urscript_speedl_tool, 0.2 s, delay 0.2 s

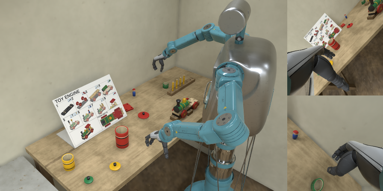R 102 934 1870, 0 100 0, -77 0 64, 36, tips 15 22 125, 21 72 126, 4 73 125. L 60 914 979, -1 100 0, 65 0 -76, 96, tips 15 12 123, 21 -106 124, 4 -106 125. Base. Camera 1092, 0 53 85, 100 1 0

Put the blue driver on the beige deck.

speedl(in_tool([0.000, 0.000, 0.000, 0.00, 0.00, 0.00]), a=5) # right
rq_move(160) # right
set_thumb([0.000, 0.000, 0.000]) # right
set_index([0.000, 0.000, 0.000]) # right
set_middle([0.000, 0.000, 0.000]) # right
speedl(in_tool([0.000, 0.000, 0.000, 0.00, 0.00, 0.00]), a=5) # left
rq_move(0) # left
set_thumb([0.000, 0.000, 0.000]) # left
set_index([0.000, 0.000, 0.000]) # left
set_middle([0.000, 0.000, 0.000]) # left
set_base([0.080, 0.206, 0.32])
